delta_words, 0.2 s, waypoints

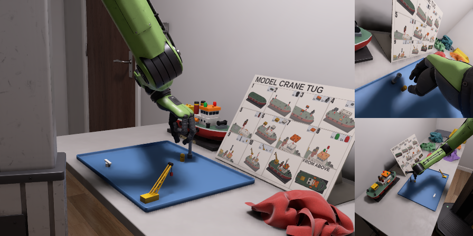R 21 322 1151, 5 100 -2, 88 -5 -48, 15, tips 15 32 125, 24 61 125, 6 61 125, -10 40 66. Base. Camera 397, 1 22 98, 100 -2 0

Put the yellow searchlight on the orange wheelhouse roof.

R right 2 down 21 away 1 tipleft 1 open 7t500497500i500504501m500504501r500500500 B500500500
